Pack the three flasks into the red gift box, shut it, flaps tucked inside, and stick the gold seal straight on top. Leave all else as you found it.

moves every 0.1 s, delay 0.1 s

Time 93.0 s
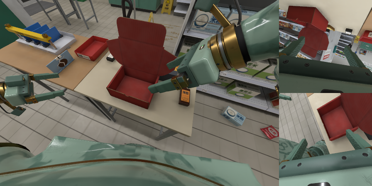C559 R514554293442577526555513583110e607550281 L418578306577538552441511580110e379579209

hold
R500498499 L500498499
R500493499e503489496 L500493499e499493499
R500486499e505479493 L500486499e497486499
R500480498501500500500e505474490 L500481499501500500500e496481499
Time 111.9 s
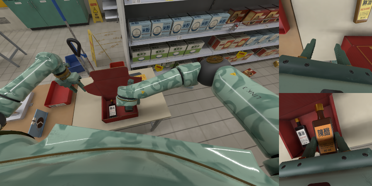C559 R477631305492595530599503516050e546556299 L408630331515598486599486510054e381577272

R482505502 L529513541502485507500e536516535
R496500501 L535515537504487508500
L540517532505489508500
L543519525507490507500
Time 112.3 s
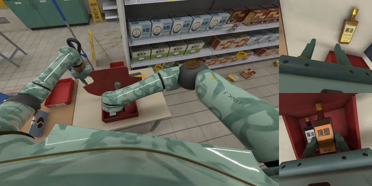C559 R469633306492593535598500521050e540557298 L421636348508599490596495529054e396583286

L545520520508491506500
L536515513507494505500
L519507506
hold
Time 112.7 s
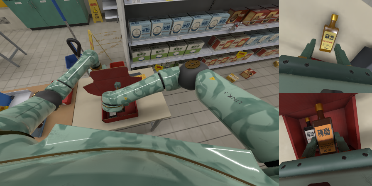C559 R469633306492593535598500521050e541557298 L437643356500600499592500539054e407587290

R500499499
L501500499
hold
hold
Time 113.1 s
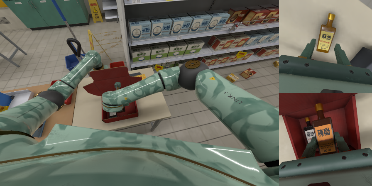C559 R469633306492593535598500521050e541557298 L437643356500600500592500539054e407587290

R501499500 L502499499
hold
hold
hold
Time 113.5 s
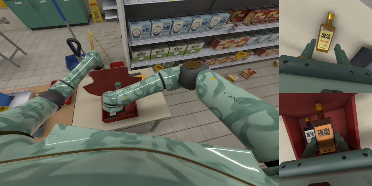C559 R469633306492593535598500521050e541557298 L438643356500600500592500539054e407587290

Le498496502
Le491488505
L500499500e486482508
Le485480509
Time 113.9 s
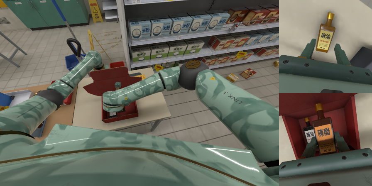C559 R469633306492593535598500521050e541557298 L438644356500600500592500539054e404583292

Le486479509
Le488478509
Le491479509
Le493479509
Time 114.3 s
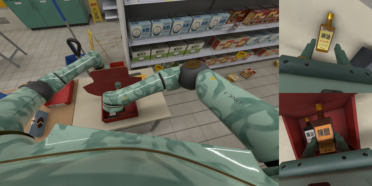C559 R469633306492593535598500521050e541557298 L438643356500600500592500539054e399574296

L501499500e494479509
Le496483507
hold
L500499499
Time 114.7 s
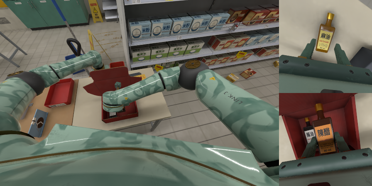C559 R469633306492593535598500521050e541557298 L438643356500600500592500539054e397567299

hold
hold
R500502499 L500500500500500500522
R499514499
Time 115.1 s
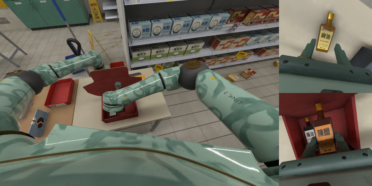C559 R469633306492593535598500521050e541557298 L438643356500600500592500539056e397567299

R497527499
R497533499
R499533499 L501502499
R501530499 L501516499
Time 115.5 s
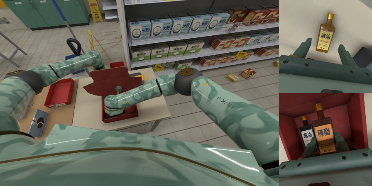C559 R468645306493593535598500521050e539566294 L438644356500600500592500539076e398568299

R500525499 L500531499500501500500
R497517499 L500534499
R494508499 L500528499501501500500
R495503498 L499516499
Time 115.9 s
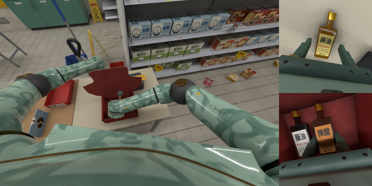C559 R468655306492593535598500521050e536571290 L438656355500600500592500538076e402574298

hold
hold
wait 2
L499499500
hold
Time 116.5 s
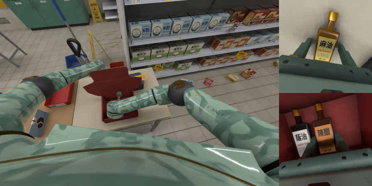C559 R467655306492593535598500521050e536571290 L438658355500600500593500538076e402574298

L499499501
hold
hold
hold
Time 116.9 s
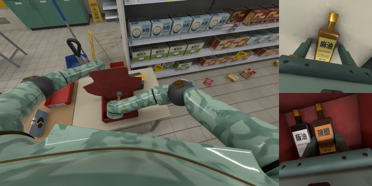C559 R466655306492593535598500521050e536571290 L437658356500600500593500538076e403574298

R500501499500500500510 L500499499500500500460
R500501499500500500504 L500499499500500500460
L500500500500500500460
L500500500500500500490
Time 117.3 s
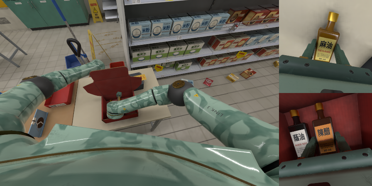C559 R466655305492593535598500521054e536572290 L438658356500600500593500538050e402574298

R500488500 L500500500500500500490
R500466501 L500500499500500500490
R503452500499500501500
R508449498497501502500
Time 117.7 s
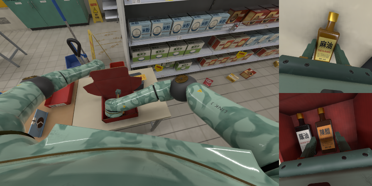C559 R467643305492593535598501521054e538564295 L438658355500600500593500538050e402574298

R518458496494502505500 L495489498499499500500
R529473494490504509500 L487470494499497499500
R539485492488505511500 L475462490499494497500
R544493491488504513500e570506498 L462469485498491496500
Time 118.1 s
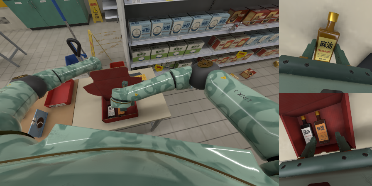C559 R478630303482596524598514515054e558559299 L432649353502600499591499542050e394569295

R548499491488504514500 L453477481497490495500
R549502492489504514500 L451480479496490495500
R551504492490503514500 L456479474496491495500
R551506492490503514500 L464477465495493495500
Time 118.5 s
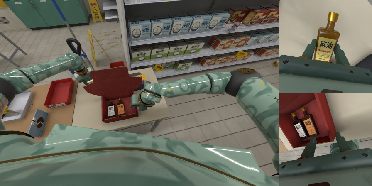C559 R499630300463592509593536506054e591563290 L412639344509599495583495555050e379561283

R551507492491503514500 L477477456495497495500
R550507493493502515500e556498454 L491477451495502494500
R549507496496503516500e549494453 L503478447494505494500
R546507499500503516500 L513480447494508495500
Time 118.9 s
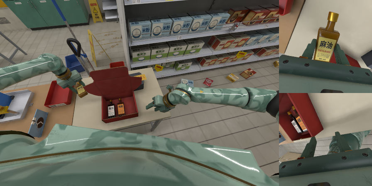C559 R520634297444583502582557497054e615564271 L406630325517598488583492555050e368550269

R540506503504504516500 L521482448495509495500
R531503506508505515500 L527484450496510495500
R523502508512505513500 L533487455497510496500
R515501508514505510500 L540491462499510497500
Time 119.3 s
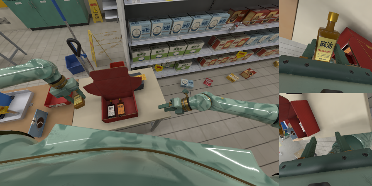C559 R534635299427567514568574500054e626564254 L417623304521596480590490543050e364542261

R509500510515505509500 L547496472501510499500
R505499511515505508500 L553501482502509500500
R503499511515506507500 L555505493503507502500e517531534
R502498511516506507500 L555508502505506503500
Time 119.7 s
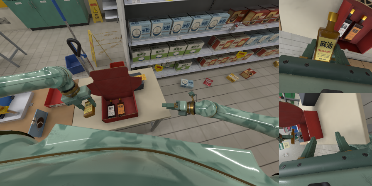C559 R537635304422552533559580511054e627569244 L438623295517597481594489531050e368551269

R502495513515508507500 L554510509506505504500
R503491517513510507500 L553512513506504505500
R505487521509512507500 L552513517507503505500
R507482524503515506500 L551514520507502505500
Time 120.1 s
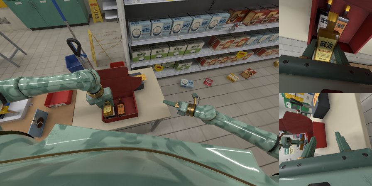C559 R538631311423537553552583518054e622580232 L461629300509599489597494524050e385566288

R507478525497515505500 L549514522507502506500
R507476525492515504500 L548515524508502506500
R507483518492511503500 L537511519506501504500
R505493507496506501500 L517504509503501502500
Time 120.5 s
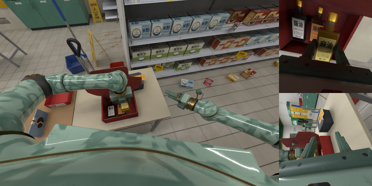C559 R541623321433538564549587500054e626570242 L480635309500600499598500521050e407574300

hold
hold
R500499500 L499500499
R502495505497502500500 L499503499500501497500
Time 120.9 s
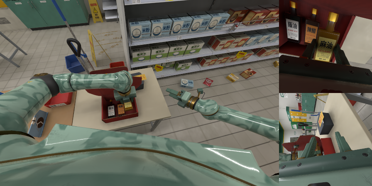C559 R542623321434538565549587499054e627569243 L481635309500600500598500520050e409574301

R504488511492507501500 L497508498501502493500
R506482515488511502500 L497516498502503493500
R507482516487513501500 L501526499501502496500
R508484515487513501500 L505529501
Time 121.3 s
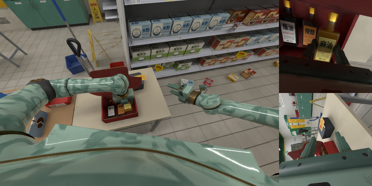C559 R544617327443547567546586479054e629557253 L481642309508600501598492517050e405579296

R508484514487513501500 L505527501
R507483513488514501500 L503525500
R507483513488514501500 L500523500
R507483513488514501500 L500517500
